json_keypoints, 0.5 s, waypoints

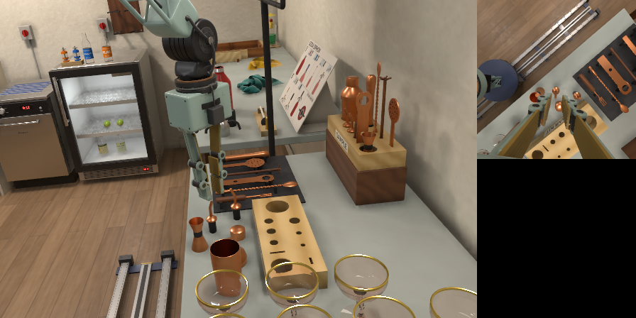R 681 108 131, 0 -2 -100, 100 0 0, 28. Camera 123 -583 613, 62 66 -43, 69 -71 -8
{"arm": {"points": [680.5, 109.5, 251.4, 656.8, 107.6, 131.3, 705.2, 107.6, 131.5]}}

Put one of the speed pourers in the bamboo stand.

{"arm": {"points": [678.5, 115.7, 248.6, 654.1, 114.4, 128.7, 702.4, 117.2, 128.6]}}
